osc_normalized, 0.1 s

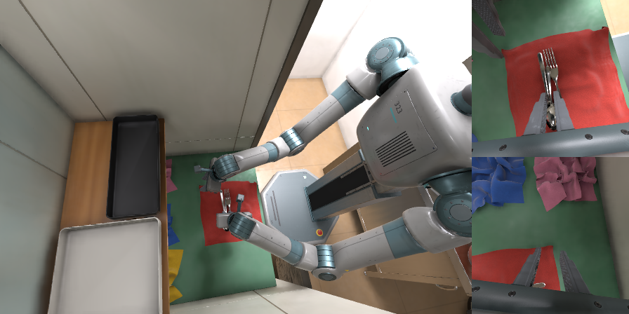R 681 -42 861, 30 -8 -95, -24 -97 0, 41. L 594 96 836, 7 -31 -95, -99 5 -9, 15. Base. Camera 696 257 1850, -16 -38 -91, -98 13 12

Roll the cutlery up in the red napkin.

[0.000, 0.000, 0.000, 0.000, 0.000, 0.000, 0.36, 0.000, 0.002, 0.035, 0.002, -0.001, 0.049, 0.69, 0.000, 0.000, 0.000]
